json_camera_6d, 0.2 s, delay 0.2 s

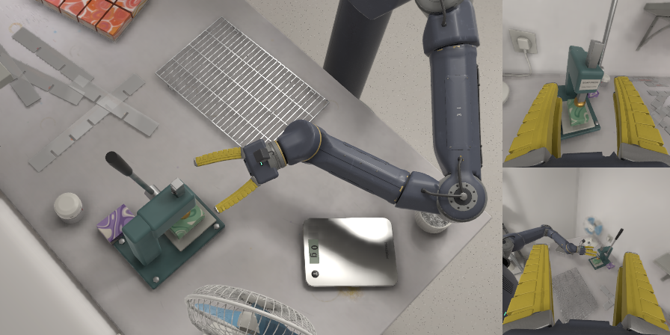R -70 -594 1171, 21 97 -11, -97 19 -15, 110. L -98 41 1390, -91 41 -4, -41 -91 2, 88. Camera 1488, 3 -40 -92
{"right": {"position": [-0.070, -0.594, 1.171], "rotation": [0.127, -0.137, -0.982, -0.970, 0.189, -0.152], "gripper": 0.110}, "left": {"position": [-0.098, 0.041, 1.390], "rotation": [0.032, -0.031, -0.999, -0.408, -0.913, 0.015], "gripper": 0.088}}

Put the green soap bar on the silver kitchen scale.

{"right": {"position": [-0.070, -0.594, 1.171], "rotation": [0.126, -0.138, -0.982, -0.970, 0.189, -0.151], "gripper": 0.110}, "left": {"position": [-0.101, 0.046, 1.453], "rotation": [-0.183, -0.006, -0.983, -0.589, -0.800, 0.115], "gripper": 0.088}}
